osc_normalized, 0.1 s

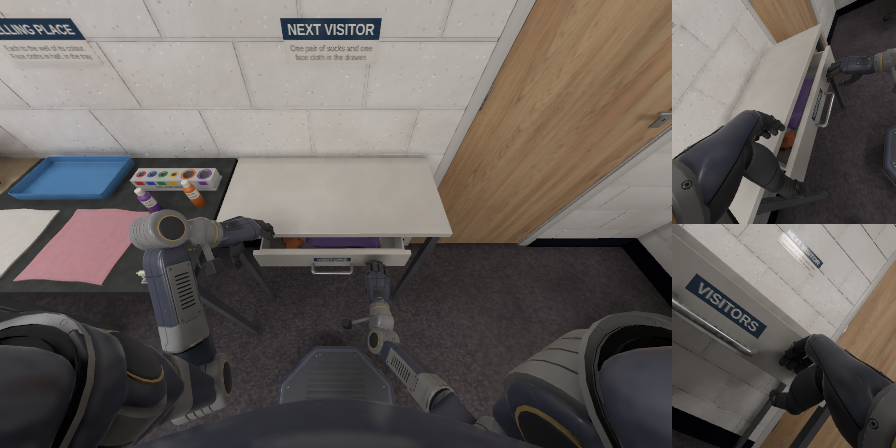R 427 -117 695, 74 0 -67, 67 1 74, 41, tips 15 19 124, 21 74 125, 4 75 125, -13 74 121, -28 77 109. L 389 214 923, 0 0 -100, -71 70 0, 90, tips 15 6 124, 21 -99 126, 4 -99 125, -13 -100 122, -27 -99 105. Base. Head 0 55. Camera 103 1 1460, 57 0 -82, 0 -100 0

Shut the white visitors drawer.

[0.096, 0.000, -0.008, -0.002, -0.065, 0.001, 0.11, 0.000, 0.000, 0.000, 0.000, 0.000, 0.000, 0.000, 0.000, 0.000, 0.000, 0.000, 0.000, 0.000, 0.000, 0.000, 0.000, 0.000, 0.000, 0.000, 0.000, 0.000, -0.86, 0.000, 0.000, 0.000, 0.000, 0.000, 0.000, 0.000, 0.000, 0.000, 0.000, 0.000, 0.000, 0.000, 0.000, 0.000, 0.000, 0.000, 0.000, 0.000, 0.000]
